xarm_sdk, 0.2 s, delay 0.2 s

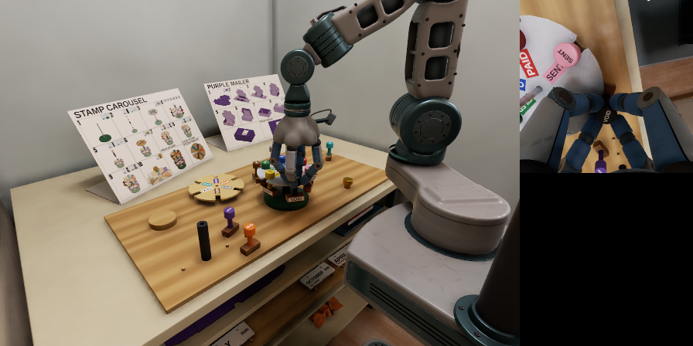R 385 88 127, -2 0 -100, -56 83 1, 20, tips 0 -18 157, 19 0 158, 0 21 157, -20 0 157. Base. Camera -85 543 452, 73 -53 -43, -60 -80 -2
arm.set_servo_cartesian([384.9, 88.2, 126.6, 179.7, -0.9, -146.1])
arm.set_gripper_position(105)
arm.move_thumb(0.0, -18.0, 157.2)
arm.move_index(19.1, 0.0, 157.6)
arm.move_middle(0.0, 20.9, 157.4)
arm.move_ring(-19.9, 0.0, 157.0)
base.move(0.0, 0.0, 0.0)

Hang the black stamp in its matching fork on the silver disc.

arm.set_servo_cartesian([406.6, 75.8, 125.3, 179.6, -1.0, -145.5])
arm.set_gripper_position(27)
arm.move_thumb(0.0, -6.4, 151.3)
arm.move_index(1.5, 0.0, 148.1)
arm.move_middle(0.0, 3.4, 148.2)
arm.move_ring(-3.3, 0.0, 148.5)
